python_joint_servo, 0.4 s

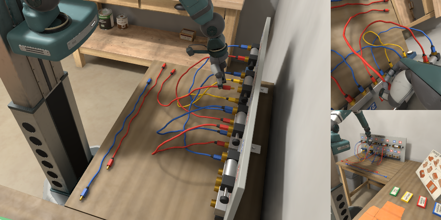R joints -9 51 91 20 -94, 652 57 198, 37 -55 -75, 1 81 -59, 0, tips 17 36 106, 19 52 108, 7 45 62. Torso joints 862. Base. Camera 694 -741 874, -21 67 -71, 95 30 0
arm.servo_j([-0.154, 0.883, 1.591, 0.357, -1.637])
arm.gripper.move(0.000)
arm.move_thumb(0.017, 0.036, 0.106)
arm.move_index(0.019, 0.052, 0.108)
arm.move_middle(0.007, 0.045, 0.062)
torso.move(0.862)
base.move(0.000, 0.000, 0.000)

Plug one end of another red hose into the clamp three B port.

arm.servo_j([-0.154, 0.880, 1.597, 0.350, -1.636])
arm.move_thumb(0.019, 0.048, 0.100)
arm.move_index(0.022, 0.038, 0.100)
arm.move_middle(0.007, 0.046, 0.062)
